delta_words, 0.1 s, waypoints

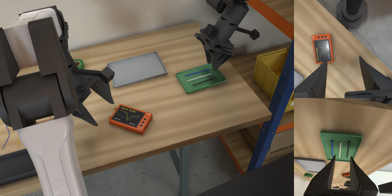R 161 565 677, -49 86 -15, 31 1 -95, 35. L -155 502 448, 23 97 -11, -43 1 -90, 75. Camera 621, -6 72 69, 100 9 0

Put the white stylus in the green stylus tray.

R left 16 up 41 near 32 tipaway 0 open 3 L down 1 cw 1
